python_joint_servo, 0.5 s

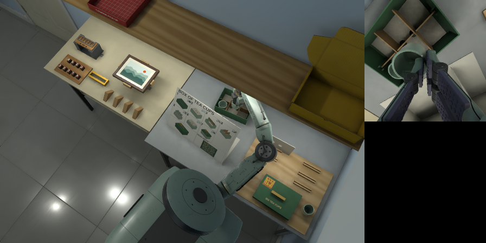R joints 20 111 -88 78 111 -97 -89, 760 209 165, -1 0 -100, -53 -85 1, 3. Torso joints 610. Base. Camera 39 -130 1763, 25 30 -92, 65 -76 -7
arm.servo_j([0.345, 1.942, -1.538, 1.357, 1.938, -1.688, -1.545])
arm.gripper.move(0.003)
torso.move(0.610)
base.move(0.000, 0.000, 0.000)

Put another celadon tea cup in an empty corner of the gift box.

arm.servo_j([0.029, 1.900, -1.621, 0.965, 1.872, -1.718, -1.620])
arm.gripper.move(0.000)
base.move(0.000, 0.000, -0.001)
